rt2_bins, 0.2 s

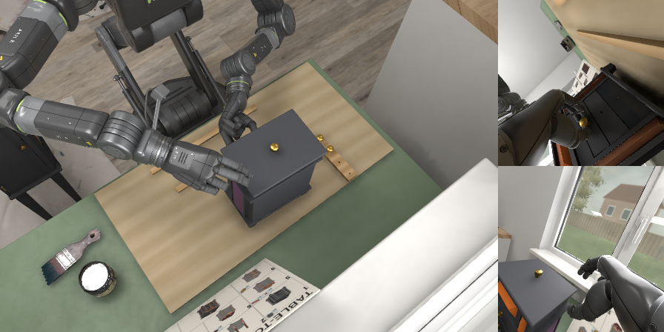R 619 -189 1088, 35 50 -79, 79 29 53, 60, tips 15 9 125, 24 84 125, 7 84 126, -10 40 66, -22 39 59. L 533 -72 938, 100 1 0, -1 99 12, 16, tips 15 -30 124, 23 -61 125, 6 -62 125, -10 -42 56, -22 -41 51. Base. Camera 926 -383 1887, -34 26 -90, 59 80 1

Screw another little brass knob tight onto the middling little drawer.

0 128 128 128 128 128 128 95 128 128 128 128 128 128 128 128 128 128 128 128 128 128 128 128 129 128 55 133 128 213 128 128 128 128 128 128 128 128 128 128 128 128 128 128 128 128 128 128
